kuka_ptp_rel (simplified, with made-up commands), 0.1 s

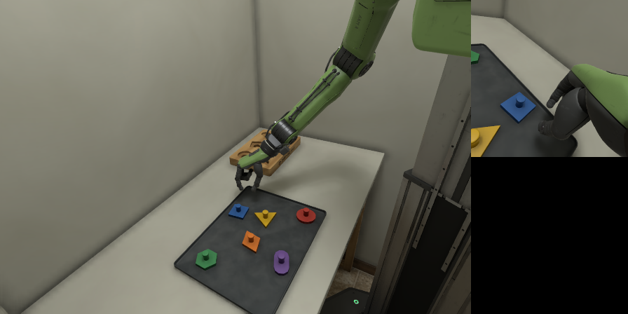R joints -31 34 79 -5 61, 287 -408 67, 22 16 -96, 88 -47 12, 14, tips 15 26 124, 15 67 125, 6 43 74, -10 40 66. Torso joints 932. Base. Camera 550 264 632, -28 -81 -52, -92 38 -9

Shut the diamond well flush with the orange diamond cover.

PTP_REL {A1 1.26, A2 -3.40, A3 2.69, A4 -3.99, A5 -4.68}
GRIP(14.1)
